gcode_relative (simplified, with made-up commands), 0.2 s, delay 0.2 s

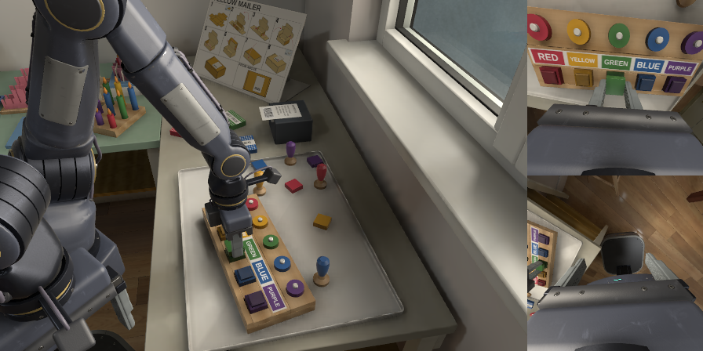R 373 56 251, 0 0 -100, 0 -100 0, 110. L 277 394 68, 0 0 -100, 87 -49 0, 32. Base. Camera 680 20 688, -50 59 -63, 77 64 -2

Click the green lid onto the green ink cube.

T1 G91 G1 X-0.1 Y-0.3 Z0.1
T2 G91 G1 X-0.1 Y0.0 Z-6.5 A0.0 B0.0 C0.0 S21.0
